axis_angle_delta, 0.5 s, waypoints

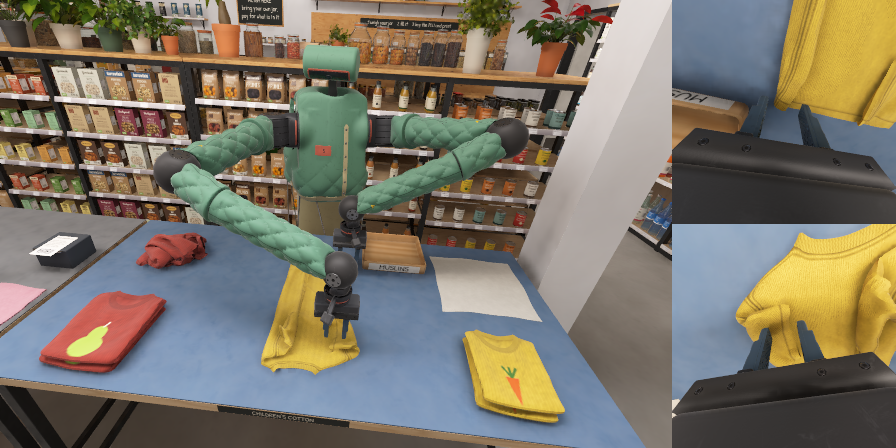R 838 -90 46, 0 0 -100, -22 -98 0, 36. L 536 3 52, 0 0 -100, -22 -98 0, 44. Base. Camera 1421 -214 711, -86 16 -49, 16 99 5

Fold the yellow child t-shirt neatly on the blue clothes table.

right position: 0.3 0.2 -2.9
left position: 0.5 -0.2 -3.4
base: 0.0 0.0 0.0
